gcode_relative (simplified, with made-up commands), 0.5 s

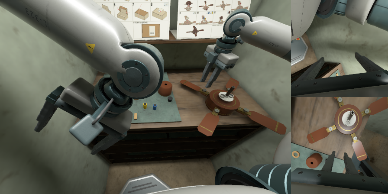R 495 -408 210, 0 -1 -100, -100 -5 0, 36. L 276 147 290, 2 71 -70, 30 67 68, 128. Base. Camera 133 -18 560, 67 -13 -73, -19 -98 0

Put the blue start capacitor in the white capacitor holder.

T1 G91 G1 X13.8 Y122.9 Z-39.4 A0.1 B0.1 C8.3 S35.6
